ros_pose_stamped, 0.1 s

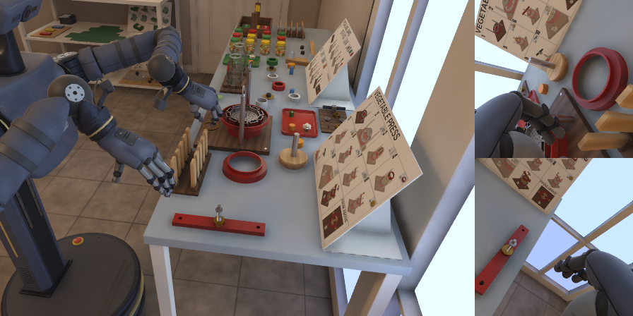R 479 -248 203, 0 0 -100, 100 0 0, 96, tips 15 -12 123, 21 106 124, 4 106 125, -13 107 122, -28 104 102. L 537 140 140, 2 43 -90, -100 4 0, 21, tips 15 -29 124, 24 -64 125, 6 -65 126, -10 -41 66, -21 -39 59. Base. Camera 730 -795 689, -8 81 -59, 99 13 4
right_pose: {position: {x: 0.4788, y: -0.2479, z: 0.2025}, orientation: {x: -0.708, y: -0.707, z: 0.001, w: 0.000}}
right_gripper: {position: 0.0960}
right_thumb: {thumb_x: 0.0149, thumb_y: -0.0120, thumb_z: 0.1231}
right_index: {index_x: 0.0211, index_y: 0.1056, index_z: 0.1242}
right_middle: {middle_x: 0.0039, middle_y: 0.1063, middle_z: 0.1253}
right_ring: {ring_x: -0.0125, ring_y: 0.1067, ring_z: 0.1216}
right_little: {little_x: -0.0281, little_y: 0.1044, little_z: 0.1022}
left_pose: {position: {x: 0.5371, y: 0.1405, z: 0.1397}, orientation: {x: -0.674, y: 0.705, z: 0.154, w: 0.158}}
left_gripper: {position: 0.0207}
left_thumb: {thumb_x: 0.0148, thumb_y: -0.0287, thumb_z: 0.1244}
left_index: {index_x: 0.0236, index_y: -0.0641, index_z: 0.1255}
left_middle: {middle_x: 0.0064, middle_y: -0.0647, middle_z: 0.1256}
left_ring: {ring_x: -0.0098, ring_y: -0.0410, ring_z: 0.0656}
left_little: {little_x: -0.0212, little_y: -0.0394, little_z: 0.0589}
base: {forward: 0.0000, left: 0.0000, turn_left: 0.000}

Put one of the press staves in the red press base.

right_pose: {position: {x: 0.4782, y: -0.2476, z: 0.2027}, orientation: {x: -0.707, y: -0.707, z: 0.000, w: 0.000}}
left_pose: {position: {x: 0.5345, y: 0.1243, z: 0.1248}, orientation: {x: -0.683, y: 0.690, z: 0.170, w: 0.170}}
left_gripper: {position: 0.0203}
left_thumb: {thumb_x: 0.0147, thumb_y: -0.0283, thumb_z: 0.1243}
left_middle: {middle_x: 0.0063, middle_y: -0.0648, middle_z: 0.1256}
left_ring: {ring_x: -0.0099, ring_y: -0.0411, ring_z: 0.0660}
left_little: {little_x: -0.0209, little_y: -0.0394, little_z: 0.0590}
base: {forward: 0.0000, left: 0.0000, turn_left: 0.001}
